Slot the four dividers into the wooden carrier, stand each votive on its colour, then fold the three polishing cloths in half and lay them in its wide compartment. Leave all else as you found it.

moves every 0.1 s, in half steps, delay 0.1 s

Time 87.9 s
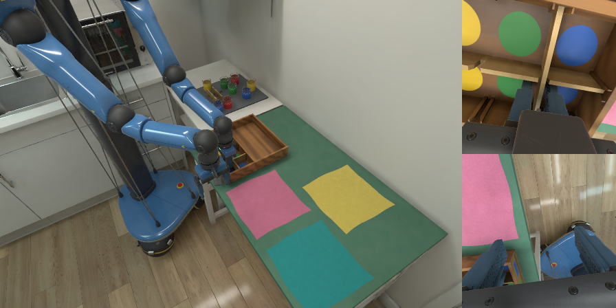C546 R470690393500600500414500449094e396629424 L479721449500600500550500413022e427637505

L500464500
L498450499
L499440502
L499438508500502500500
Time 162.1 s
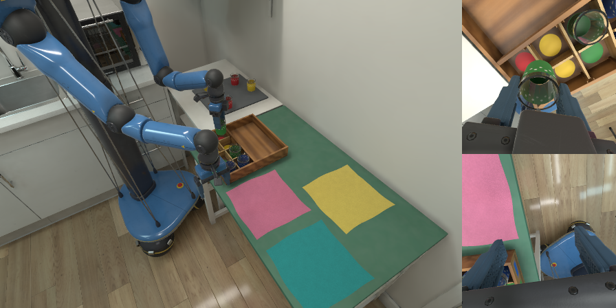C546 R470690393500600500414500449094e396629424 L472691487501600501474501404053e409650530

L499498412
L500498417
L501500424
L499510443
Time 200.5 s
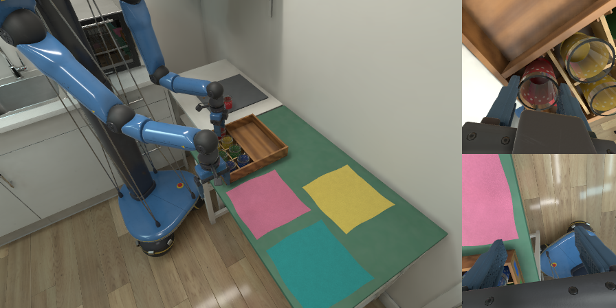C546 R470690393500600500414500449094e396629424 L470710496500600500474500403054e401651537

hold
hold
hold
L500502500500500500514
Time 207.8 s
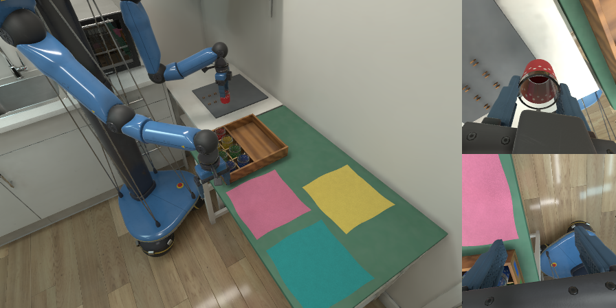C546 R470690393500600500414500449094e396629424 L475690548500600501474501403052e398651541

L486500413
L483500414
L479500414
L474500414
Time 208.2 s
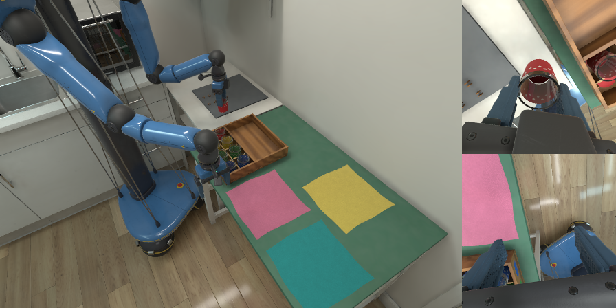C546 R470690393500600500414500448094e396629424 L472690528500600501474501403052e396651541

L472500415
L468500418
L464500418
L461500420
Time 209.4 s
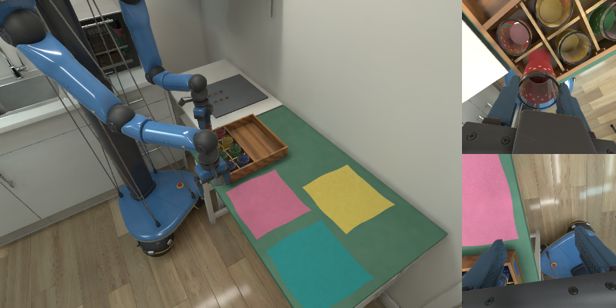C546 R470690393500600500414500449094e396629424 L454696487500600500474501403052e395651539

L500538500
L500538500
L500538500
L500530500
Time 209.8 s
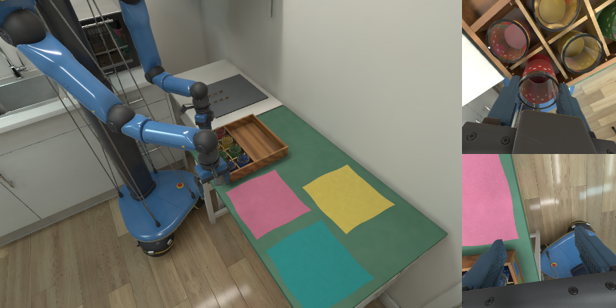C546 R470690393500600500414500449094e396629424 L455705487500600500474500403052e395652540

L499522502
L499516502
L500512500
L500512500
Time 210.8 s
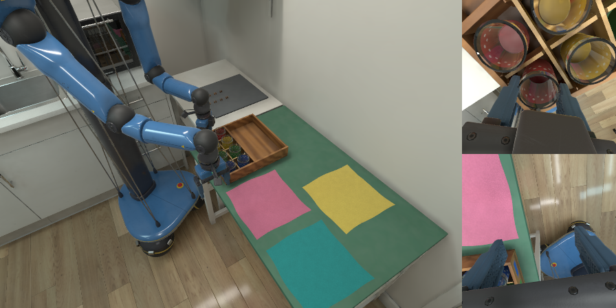C546 R470690393500600500414500449094e396629424 L455712487500600500474500403052e394651540

hold
hold
hold
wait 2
R497500501500502500460 L498492499
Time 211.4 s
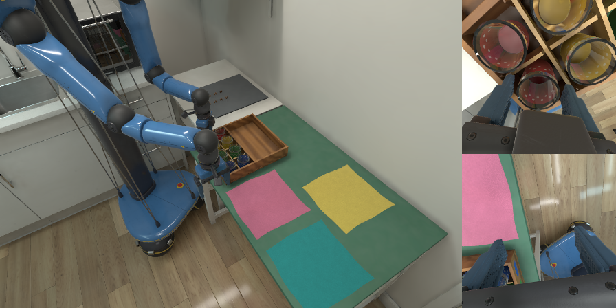C546 R470690393500600500414500449094e396629424 L455712487500600500474500403067e394652540

R494500504500502500460 L498482499
R488500508500504500460 L500466500
R482498512500506500460 L499450502
R476500516500510500466 L497440501
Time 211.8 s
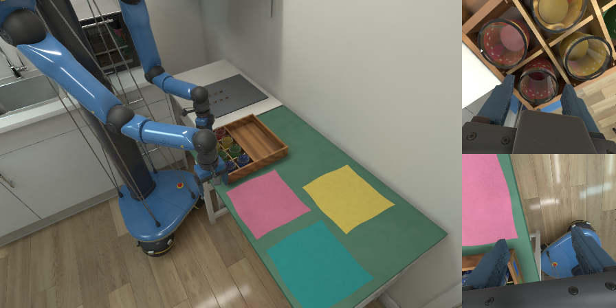C546 R469690394500600500413500450078e395630425 L455708487500600500474500403067e394652540

R471500520500512500500 L496438500500502500500
R465500524500514500500 L492448499500506500500
R460500526500516500500 L485462500500512500500
R457502527500516500500 L483478499502522501500
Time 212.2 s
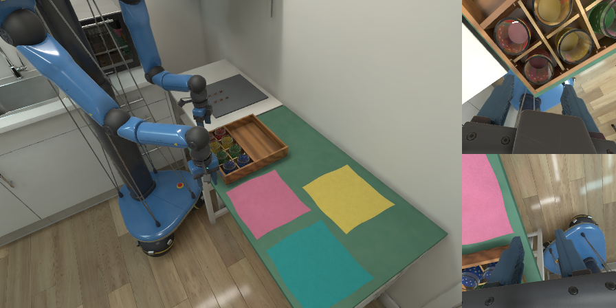C546 R463690398500600500409500458044e388636428 L453695487501600500472500404067e395652540

R455502528500518500500 L483488499502530501500
R454500530502518501500 L483494499500532500500
R454500530502518501500 L482496501500532500500
R455502528499518502500 L480496500500534500500
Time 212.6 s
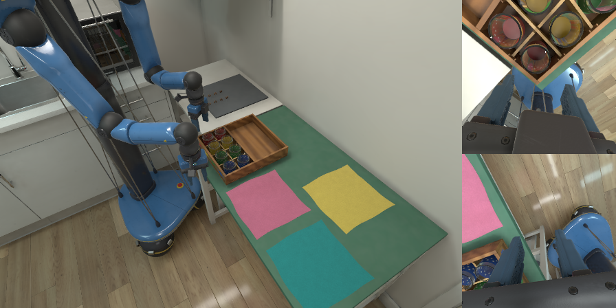C546 R453690404501600500404501471044e379642433 L450692487501600500453501412067e393652541

R457502529499518502500 L478498499499534502476
R456500531500518500500 L478500499499532502500
R454500530500518500500 L478500499500532500500
R455502528502516501500 L477500498500534500500
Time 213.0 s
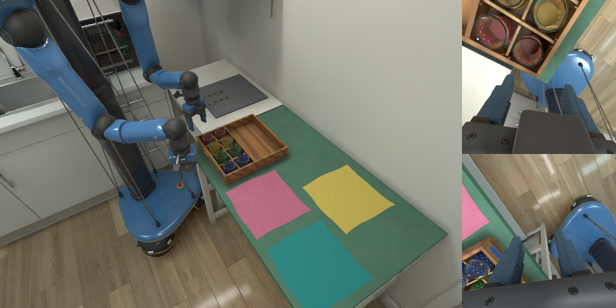C546 R443690411500600500401500484044e369647437 L445691487500600500432500427067e391651543

R457502529502516501500 L477500498500534500500
R457500529500518500500 L478500499500532500500
R455500528500518500500 L478500499500532500500
R454500530500518500500 L478500499500532500500
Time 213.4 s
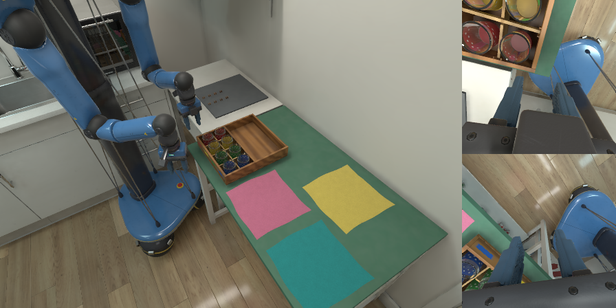C546 R434690416500600500400500496044e359650441 L441691487500600500417500444043e389651546

R456502531500518500500 L477500498500532500500
R457502529502518501500 L477498498500532500500
R455500528502518501500 L478498499500534500500
R455500528499518502500 L478500499500534500500
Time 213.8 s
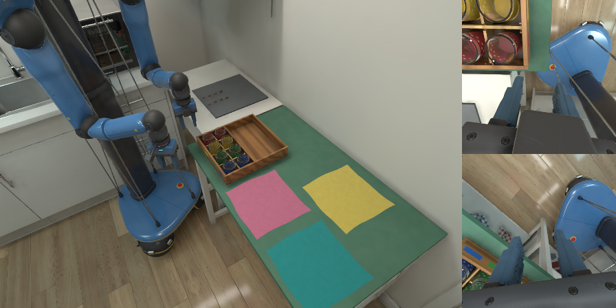C546 R423691424501600500401501512044e348651445 L435691486501600500405501469043e388651548

R455502528499518502500 L477500498500532500500
R456500531500518500500 L477500498500532500500
R456500531500518500500 L478500499500532500500
R455502528502518501500 L478500499499532502500
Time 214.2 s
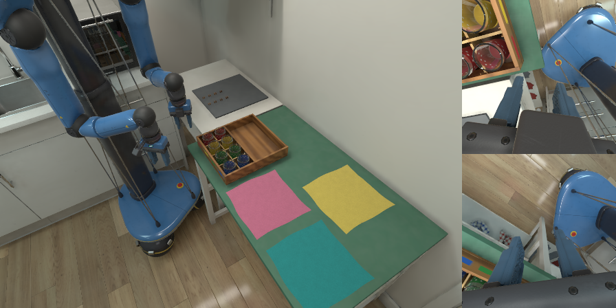C546 R413691430500600499403500526044e337651448 L430691486501600500400501494043e387651551

R455502528502516501500 L478500499499534502500
R457500529500516500500 L478500499500534500500
R460500526500516500500 L477500498500532500500
R464500523500514500500 L477500498500532500500
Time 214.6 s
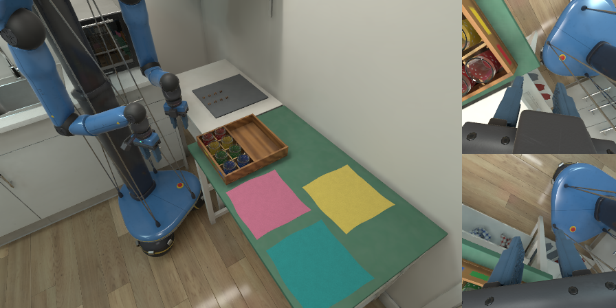C546 R404691436500600500407500537044e326650449 L426691486500600500401500517043e386650553

R469500521502512501500 L478498499500532500500
R475502517502510501500 L483498499500528500500
R482500512500508500500 L485500500500522500500
R488500508500506500500 L489502500500514500500
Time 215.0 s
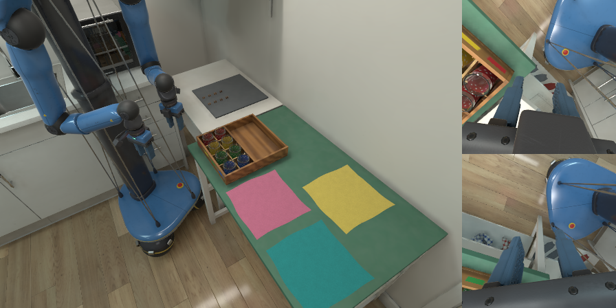C546 R396691441500600500412500547044e318649449 L421691485501600500409501542043e386650556

R493500506 L494500499500508500500
hold
hold
hold
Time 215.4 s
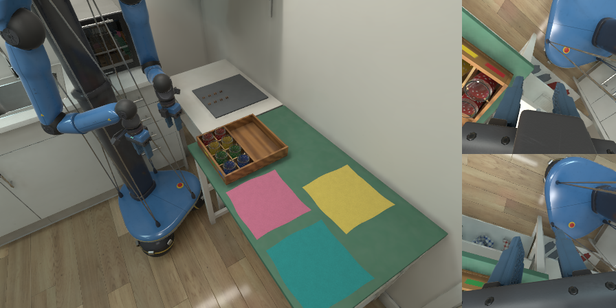C546 R394691442500600500413500549044e316648449 L419691485501600500413501549043e386650556

B500499502
B500497508
R498500499 B500495518
B500492527
B501489536
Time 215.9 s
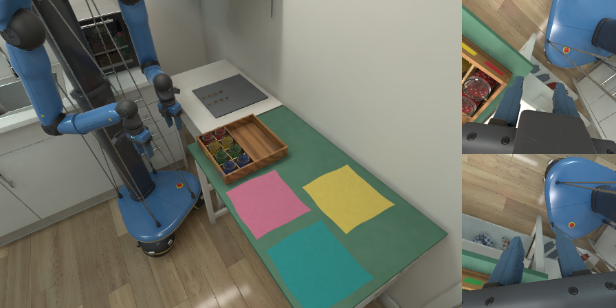C546 R395691443500600500412500547044e317648447 L419691486501600500412501547043e384650556

L498500499502502501500 B501487544
B501485552
L500500500500500500500 B501483559
B501481565
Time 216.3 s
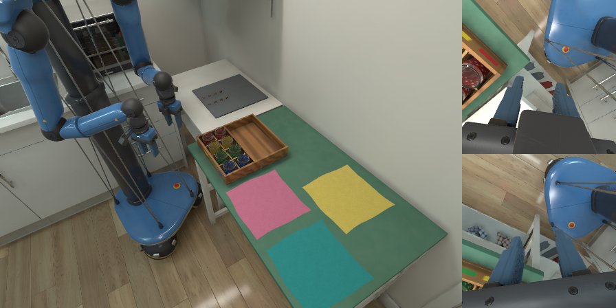C546 R401691444500600500406500535044e322648438 L418691490500600501406500535043e375650555

B501479570
B502478574
B502477577
B502477580
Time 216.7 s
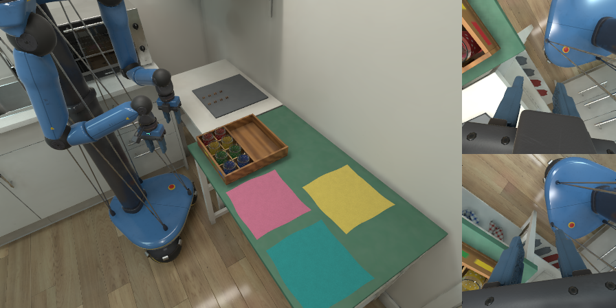C546 R408691448500600500401500514044e333648425 L416691497500600500401500514043e360650551

B502477580
B502477579
B502477578
B502478575
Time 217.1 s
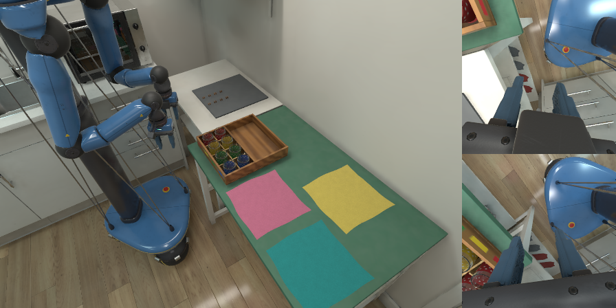C546 R417691454500600500401500490044e349648414 L412691504500600500401500490043e344650542

B502479571
B501480567
B501482561
B501484554
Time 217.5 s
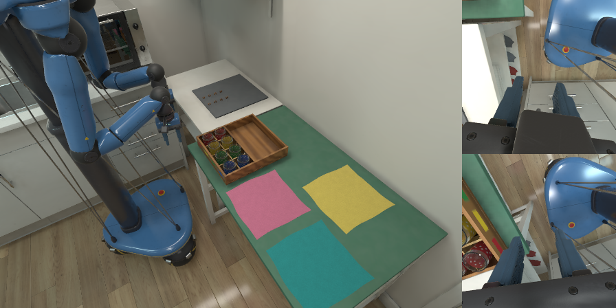C546 R422691461500600500405500468044e365648407 L407691509500600501405500468043e332650531

B501486547
B501489539
B500491530
B500494521
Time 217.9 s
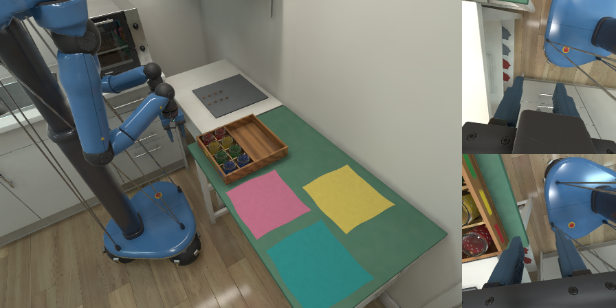C546 R425691467500600500411500454044e377648405 L403691511500600501411500455043e326650523

B500497511
B500497503
B500492500
B500483500
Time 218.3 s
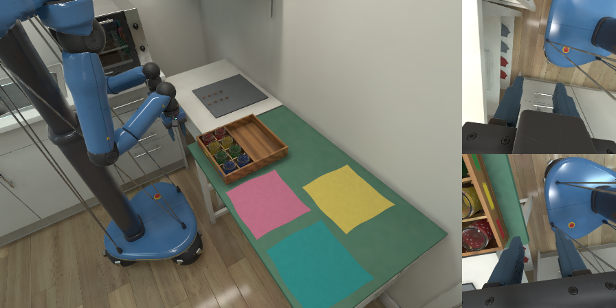C546 R426691468500600500413500451044e380648404 L402691512500600501413500451043e324650520

B500473500
B500465500
B500458501
B500452501
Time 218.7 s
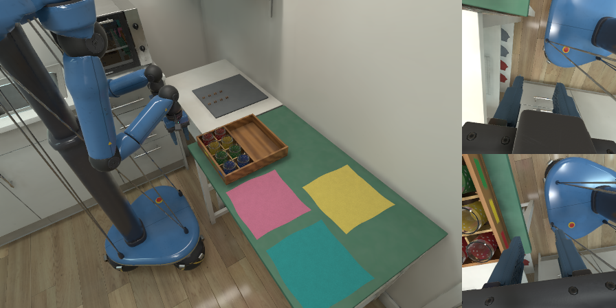C546 R431691459500600500413500451044e386648395 L407692503500600500413500451043e330650511

B500449501
B500448501
B500448501
B500449501
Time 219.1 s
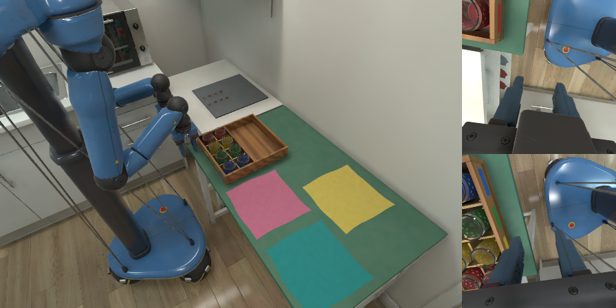C546 R443691440500600500413500450044e397648376 L418691483500600501413500451043e341650491

B500453500
B500458500
B500465501
B500473501
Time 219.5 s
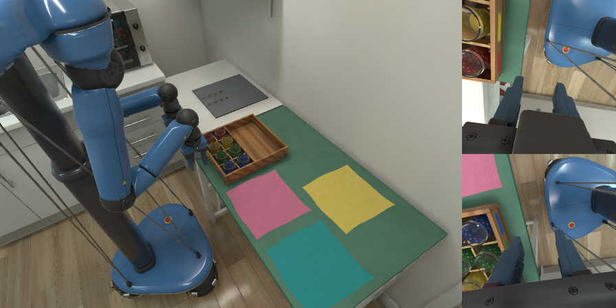C546 R452691423500600500413500450044e408648358 L428691467500600501413500450043e351650473

L498500505 B500481500
B500491500
B502495500
B508490500
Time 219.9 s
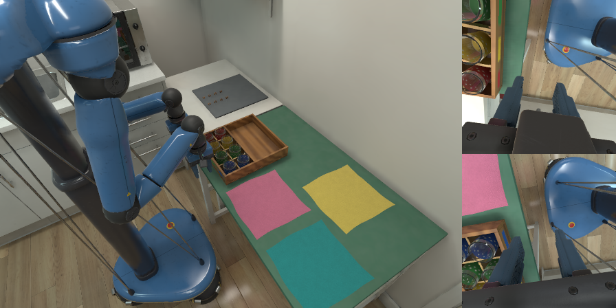C546 R458691414500600500413500450044e412648350 L434691457500600501413500450043e356650466

B515481500
B522472499
B527464499
B532457499
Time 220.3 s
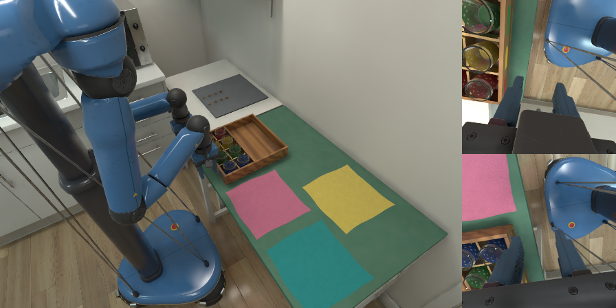C546 R465691412501600500413501450044e421648347 L441691455501600500413501450043e364650462

B535452499
B538450499
B539449499
B538450498
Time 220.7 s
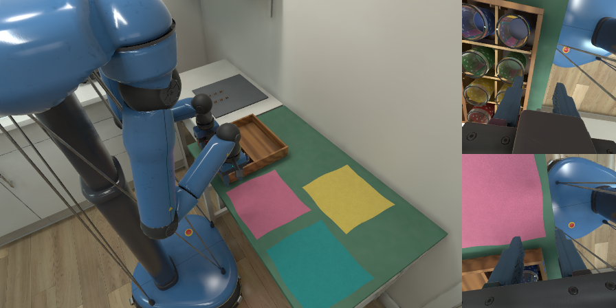C546 R490691400500600500413500450044e445648337 L466691444500600501413500451043e388650452

B536452498
B534455499
B530460500
B525467499
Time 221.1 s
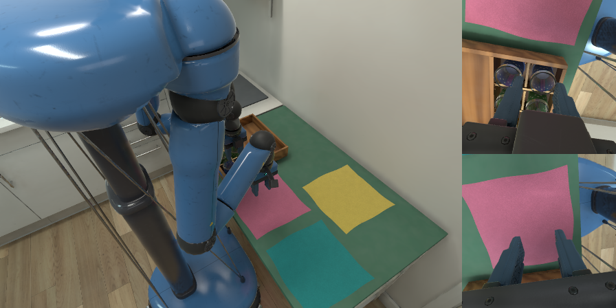C546 R513691391500600500413500451044e469648326 L489692435500600501413500451043e413650442

B518476499
B512484500
hold
hold
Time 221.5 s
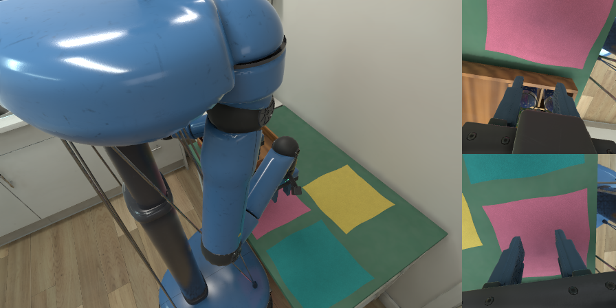C546 R528691384500600500413500451044e482648320 L504692428500600501413500451043e427650436

hold
hold
hold
hold
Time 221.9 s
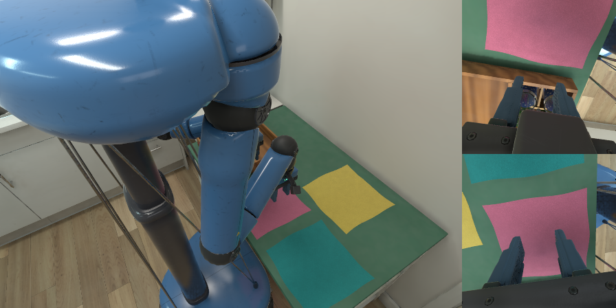C546 R528691384500600500413500451044e482648320 L504691428500600501413500451043e427650436

hold
hold
hold
R498506499 L498506499
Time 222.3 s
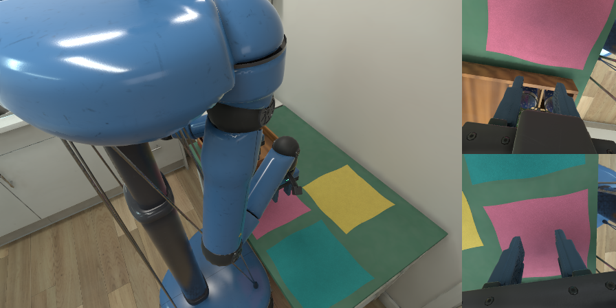C546 R529691384500600500413500451044e482648320 L505691428500600501413500451043e427650436

R501516498 L501516498
R504530495 L505530498
R507544494500502500500 L508542497500502500500
R507550494 L507550494
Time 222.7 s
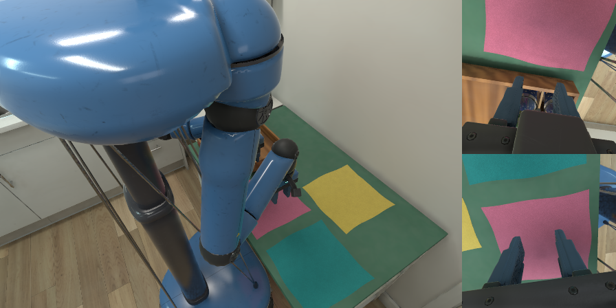C546 R528694384500600500413500451044e482648320 L505694428500600501413500451043e427650436

R506554496 L506554496
R503554497 L505554498
R503552497 L503552497
R503550497500502500500 L503550497
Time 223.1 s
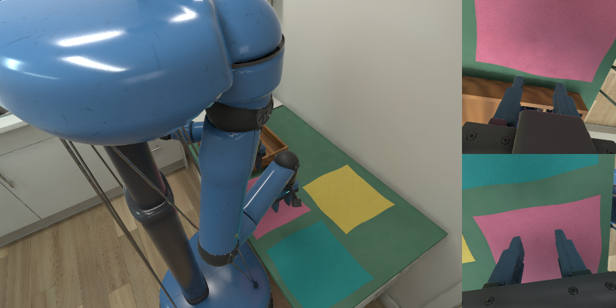C546 R530707383500600500412500452044e481647320 L506707427500600501412500452043e427650436

R503548497 L503548499
R501548498 L501546498
R500546500 L500544500
R499536502 L500538500
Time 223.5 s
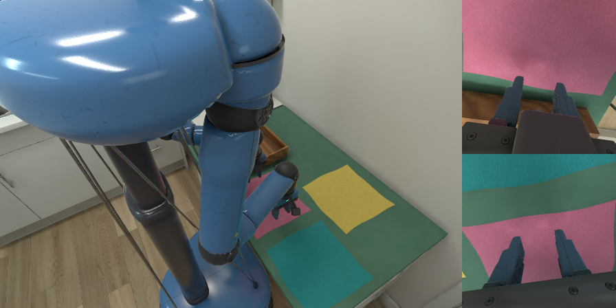C546 R531718382500600500412500452044e481648321 L507718426500600501412500452043e428650436

R500526500 L500528500
R500518500 L500518500
R500512500 L500510500
R498510499 L500508500500502500500
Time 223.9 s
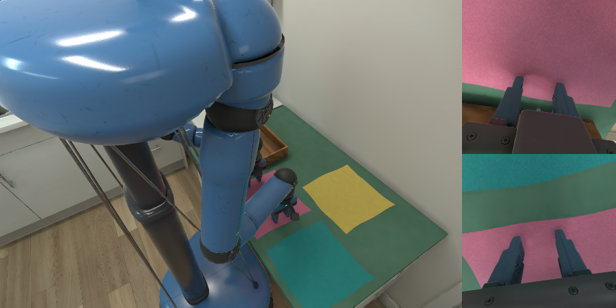C546 R531724382500600500412500452044e482648322 L507725426500600501412500452043e429650436

R500510500 L500510500
R500508500 L500510500
R500508500 L500508500
hold
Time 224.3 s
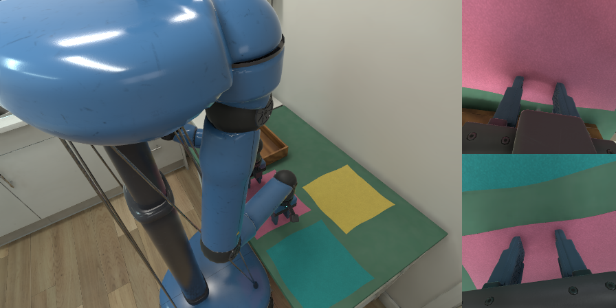C546 R531727382500600500412500452044e482648322 L507727426500600501412500453043e430650436

hold
R500504500500500500492 L500504500500500500494
hold
L500504500500500500494
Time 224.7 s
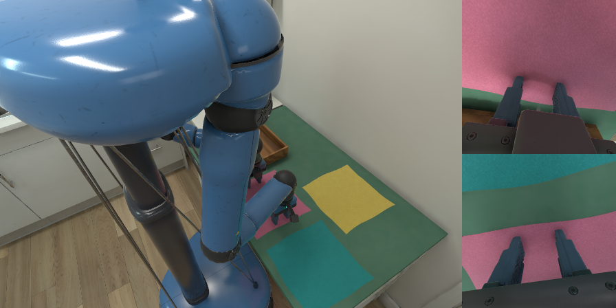C546 R531727382500600500412500452044e482648322 L507727426500600501412500453043e430650436

hold
R500504500500500500497 L500504500500500500495
hold
hold
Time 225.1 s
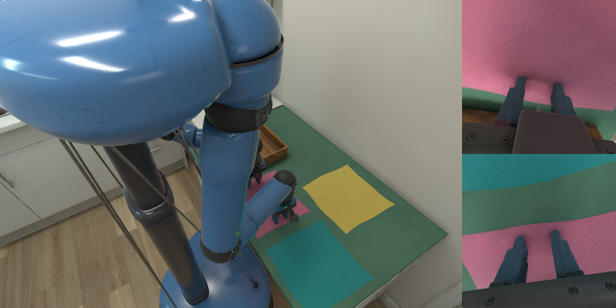C546 R530727382500600500412500452035e482648322 L507727426500600501412500453038e430650436

hold
L499504502498500499490
hold
L499504502500498500509
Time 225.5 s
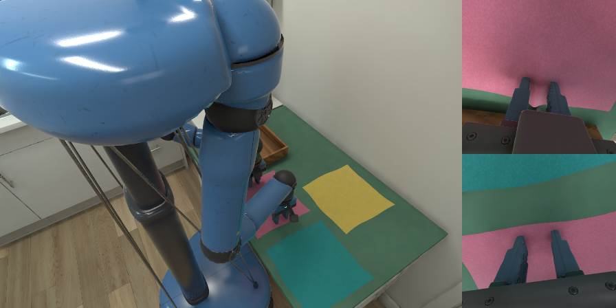C546 R530727382500600500412500452034e482648322 L507727426500600500412500453026e430650436

hold
hold
hold
hold
